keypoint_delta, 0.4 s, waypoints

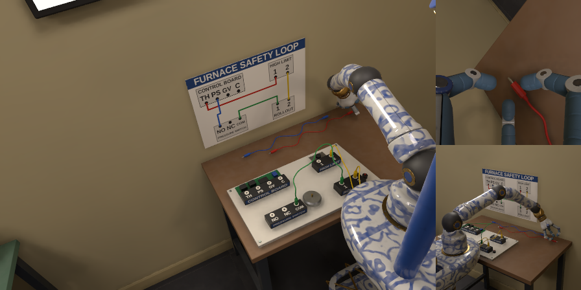R 503 901 1228, 48 81 34, -67 59 -45, 34, tips 0 -25 133, 22 13 133, -21 12 133. Base. Camera 947, -12 63 77, 98 19 0

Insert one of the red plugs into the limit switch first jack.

R496506501497503499503498503t500502500i499500500m501500500 B500500500
